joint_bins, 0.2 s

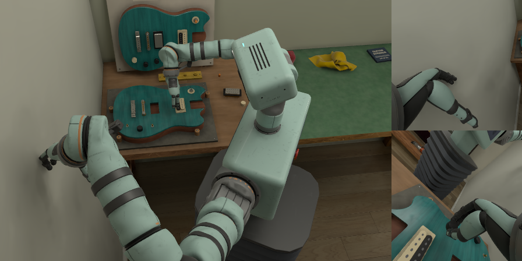R joints 43 63 -48 82 -101 104 49, 409 -311 116, -1 0 -100, -45 89 1, 15, tips 12 24 105, 17 52 106, 4 51 105. L joints 17 123 21 108 145 -94 60, 348 343 544, 0 0 -100, -100 0 0, 81, tips 13 10 103, 18 -89 104, 4 -90 105. Torso joints 394. Base. Camera -67 665 1223, 24 -60 -76, -92 -39 2

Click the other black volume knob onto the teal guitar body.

148 105 118 110 120 131 132 1 128 128 128 128 128 128 128 128 128 129 128 128 128 128 127 129 255 128 128 128 128 128 128 128 128 128 128 128 128 128
